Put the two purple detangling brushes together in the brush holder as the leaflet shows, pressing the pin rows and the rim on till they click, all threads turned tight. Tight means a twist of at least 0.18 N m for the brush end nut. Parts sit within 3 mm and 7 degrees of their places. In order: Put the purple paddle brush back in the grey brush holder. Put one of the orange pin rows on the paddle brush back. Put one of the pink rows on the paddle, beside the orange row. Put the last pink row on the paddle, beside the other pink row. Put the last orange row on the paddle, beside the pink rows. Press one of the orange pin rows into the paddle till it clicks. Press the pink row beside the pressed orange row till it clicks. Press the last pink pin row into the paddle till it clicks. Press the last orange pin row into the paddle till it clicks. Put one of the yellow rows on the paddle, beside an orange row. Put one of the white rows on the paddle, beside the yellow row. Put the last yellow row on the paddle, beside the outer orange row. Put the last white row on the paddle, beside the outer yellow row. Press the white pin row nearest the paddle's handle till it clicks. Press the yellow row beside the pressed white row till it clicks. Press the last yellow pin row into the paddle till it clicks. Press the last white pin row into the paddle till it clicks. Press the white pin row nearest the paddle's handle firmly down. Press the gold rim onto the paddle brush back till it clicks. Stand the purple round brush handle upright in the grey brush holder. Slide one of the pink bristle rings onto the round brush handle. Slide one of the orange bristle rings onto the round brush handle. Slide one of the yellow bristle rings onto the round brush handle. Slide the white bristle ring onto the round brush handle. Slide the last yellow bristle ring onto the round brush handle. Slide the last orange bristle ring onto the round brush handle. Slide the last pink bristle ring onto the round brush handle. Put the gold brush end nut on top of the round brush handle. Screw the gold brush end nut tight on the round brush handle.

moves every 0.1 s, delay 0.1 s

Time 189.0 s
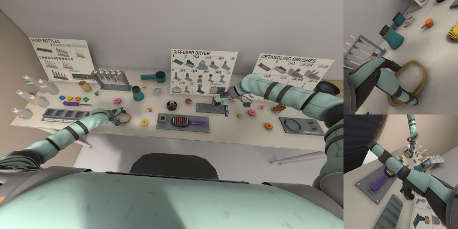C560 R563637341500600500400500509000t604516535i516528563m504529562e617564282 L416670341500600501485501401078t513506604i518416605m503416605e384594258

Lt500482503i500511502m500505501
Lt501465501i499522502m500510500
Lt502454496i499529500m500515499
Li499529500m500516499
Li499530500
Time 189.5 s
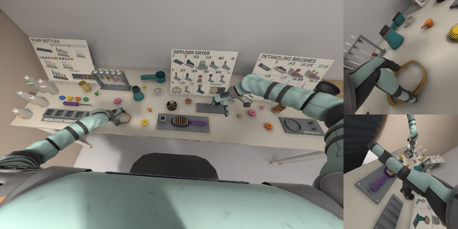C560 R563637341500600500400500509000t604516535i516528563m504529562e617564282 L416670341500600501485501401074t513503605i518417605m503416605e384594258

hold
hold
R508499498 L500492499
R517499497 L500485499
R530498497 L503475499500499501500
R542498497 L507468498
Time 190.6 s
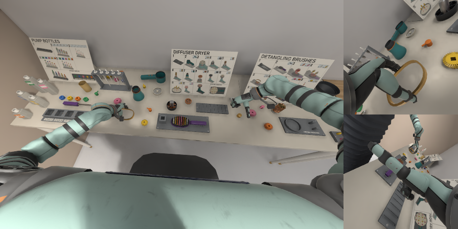C560 R592637339500600500400500509000t604516535i516528563m504529562e623564274 L428655340499600500489500401074t513503605i517417605m503416605e384594258

R521498498 L550498495
R510499498 L550498494500499499500
L549499495t500457496i500530500e532521511
L550499495e534519512
L550499495e537518510
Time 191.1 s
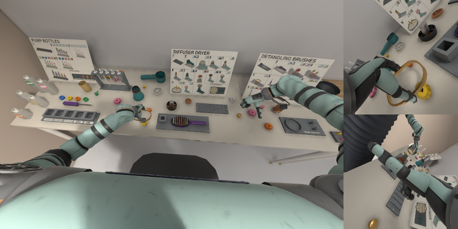C560 R603637338500600500400500509000t604516535i516528563m504529562e623565272 L456655337500600500490500401074t513503605i517417605m503416605e400607263

L550498495e539516509
L549499495e541513509
L549498495500499500500e541511509
L549498494t503457496m500517500e542508509
L550499495e542505508
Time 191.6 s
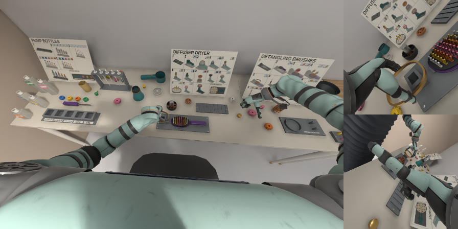C560 R603637338500600500400500509000t604516535i516528563m504529562e623565272 L484655335500600499490499400074t511503605i518417605m503416605e421615268

L549499495e542502508
L545500495e539500507
L538504495e533498506
L526509497e522497505
L514513498t504457496e512497504
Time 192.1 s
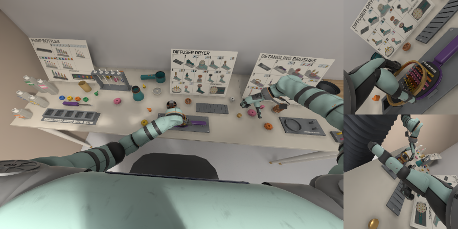C560 R602637338500600500400500509000t604516535i516528563m504529562e622565272 L509657333499600499491499400074t511503605i518417605m503416605e443616271

L505513498501499499500e505499502
L500509499
L499504499500500500500
hold
hold
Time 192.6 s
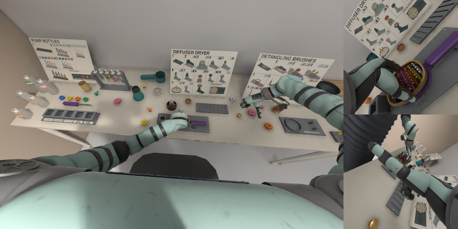C560 R602637338500600500400500509000t604516535i516528563m504529562e623565272 L514663332499600500491500400074t513503605i518417605m503416605e446616272

hold
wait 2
R498498499 L498499500
hold
hold
L499498499
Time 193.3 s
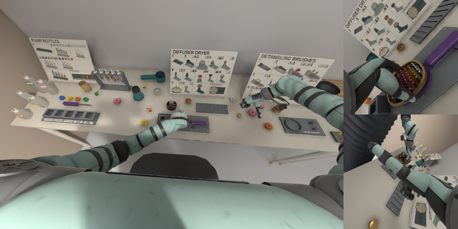C560 R602637338500600500400500509000t604516535i516528563m504529562e623565272 L513663333499600500491500400074t513503605i518417605m503416605e446616272

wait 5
L500500499
L501502498501499501500t504457495
L501504498501498501500
L501506498
L501504498
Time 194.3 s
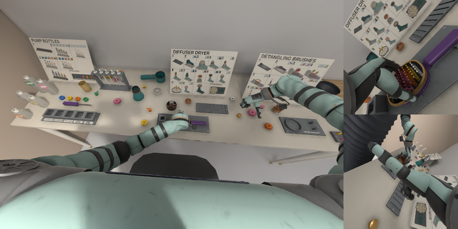C560 R602637338500600500400500509000t604516535i516528563m504529562e623565272 L514665332498600500493500400074t514503605i518417605m503417606e447616272

R498497499 L499502499
hold
R499498499 L499499499
hold
Lt501457496i498530500
hold
L499501499
L499503500
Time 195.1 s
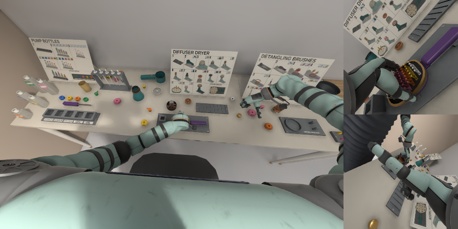C560 R602637338500600500400500509000t604516535i516528563m504529562e623565272 L514666332498600500493500400074t514503605i517417605m503417606e448616272

L499505500
L499507499500499501500
R499499500 L498509499
L498511500t502456495i500530500m501515499
hold
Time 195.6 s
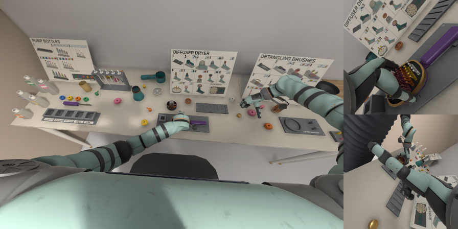C560 R602637338500600500400500509000t604516535i516528563m504529562e623565273 L515667333498600501494501400074t513503605i516417605m503417605e449616273

L498510499499500500500
L498507500
L498505500
L498502500
L498500499
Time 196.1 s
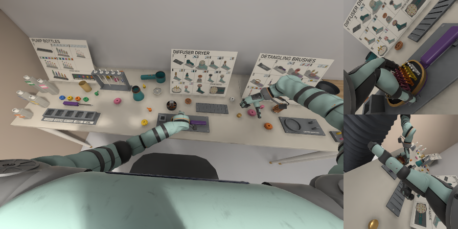C560 R602637338500600500400500509000t604516535i516528563m504529562e623565273 L515667333498600501494501400074t513503605i517417605m503417605e449616273

L498500499
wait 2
Lt501466499i500522501m500512500
Lt500489501i500508501m500504500
Lt500501500i500499500m500499500
Lt500501500m500499500
